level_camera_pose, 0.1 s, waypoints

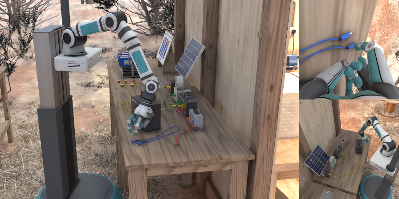R -70 847 1873, -31 91 -26, -83 -13 55, 46, tips 0 32 91, 33 -11 147, 20 28 147, -16 22 108, 18 6 106. Base. Camera 897, 0 33 94, 100 1 0
R483712718469591474417487555046t500500500i500500500m500500500r500500500l500500500 B500500500

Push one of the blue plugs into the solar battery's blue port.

R483712718469591474418488555044t500496510i501500500l505502485 B500501500
